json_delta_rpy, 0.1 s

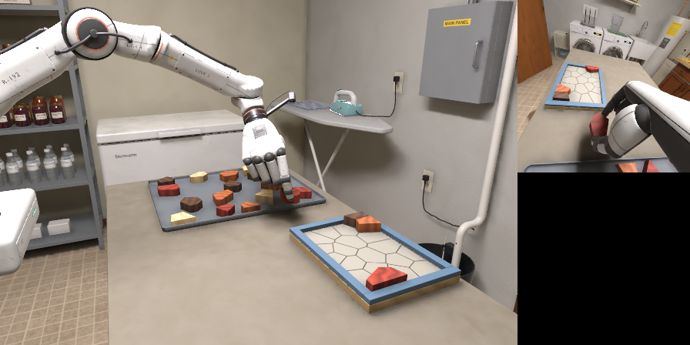R 790 -29 933, 30 -13 -94, -37 -93 1, 32, tips 21 29 177, 21 104 178, 9 63 92, -15 59 82, -31 59 74. Base. Camera 382 -844 1283, 35 88 -32, 93 -38 -2

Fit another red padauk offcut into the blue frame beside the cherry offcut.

{"arm": {"position": {"x": 11.8, "y": -21.0, "z": -0.6}, "rotation": {"roll": 0.1, "pitch": -0.1, "yaw": 1.5}, "grip": 0.12}}
